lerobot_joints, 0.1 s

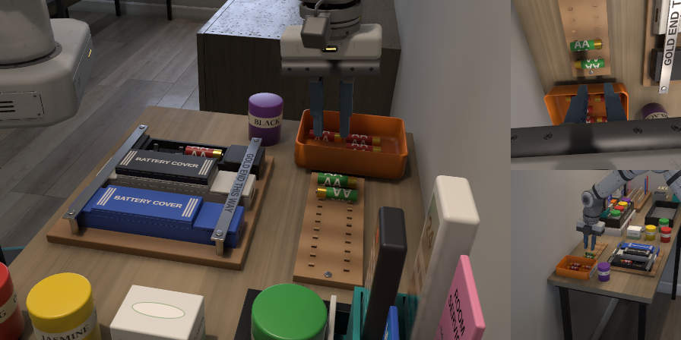R joints 40 38 91 3 45 69, 534 -381 85, 10 -3 -99, -93 35 -10, 21. Torso joints 451. Camera 350 -929 376, 14 83 -53, 99 -15 2
{"j1.pos": 39.6, "j2.pos": 38.1, "j3.pos": 91.3, "j4.pos": 3.2, "j5.pos": 45.2, "j6.pos": 68.8, "grip.pos": 19, "t1.pos": 450.7}

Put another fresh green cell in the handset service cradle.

{"j1.pos": 41.2, "j2.pos": 38.3, "j3.pos": 91.0, "j4.pos": 4.5, "j5.pos": 43.5, "j6.pos": 94.0, "grip.pos": 19, "t1.pos": 450.7}
